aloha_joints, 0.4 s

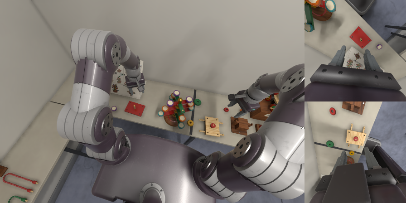R joints 22 10 36 94 0 41 41, 401 -328 263, 0 0 -100, -90 -44 0, 56. L joints 4 5 43 97 1 36 23, 401 211 244, 0 -1 -100, -48 88 -1, 56. Torso joints 803. Base. Camera 7 16 863, 49 13 -86, 25 -97 0
[0.074, 0.081, 0.745, 1.689, 0.021, 0.625, 0.407, 0.60, 0.390, 0.167, 0.630, 1.633, 0.004, 0.711, 0.719, 0.60, 0.803, 0.000, 0.000, 0.000]

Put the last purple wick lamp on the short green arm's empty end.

[0.322, 0.212, 0.841, 1.651, 0.009, 0.434, 0.182, 0.60, 0.389, 0.166, 0.630, 1.634, 0.003, 0.710, 0.721, 0.60, 0.803, 0.000, 0.000, 0.000]
